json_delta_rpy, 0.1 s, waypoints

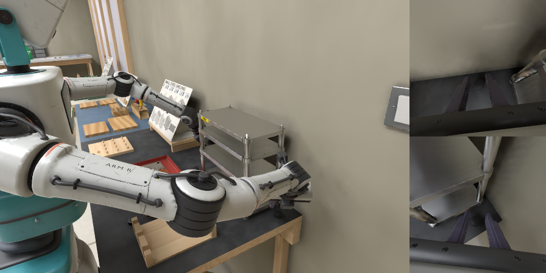R 686 -184 55, 36 50 -79, 82 -58 1, 39. L 712 269 51, 57 2 -82, 3 -100 0, 40. Base. Camera 192 -678 582, 39 84 -38, 89 -44 -5

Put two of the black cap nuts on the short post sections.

{"right": {"position": {"x": 0.5, "y": 1.4, "z": -1.5}, "rotation": {"roll": -0.1, "pitch": 0.1, "yaw": -0.2}}, "left": {"position": {"x": -0.4, "y": -0.8, "z": 0.2}, "rotation": {"roll": -0.3, "pitch": -0.1, "yaw": -0.4}}, "base": {"forward": 0.1, "left": 0.0, "turn_left": 0.0}}
